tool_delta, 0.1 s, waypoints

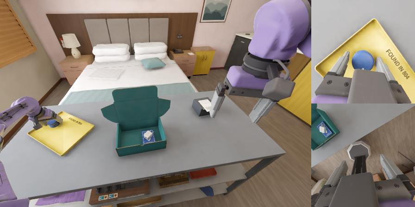R 210 226 228, 0 100 0, 98 0 -18, 94. L -650 573 504, -9 94 33, 96 0 27, 75. Base. Camera 1421, 0 64 77, 100 0 0

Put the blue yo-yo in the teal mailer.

R500500500 L500500500501500500494 B500500500
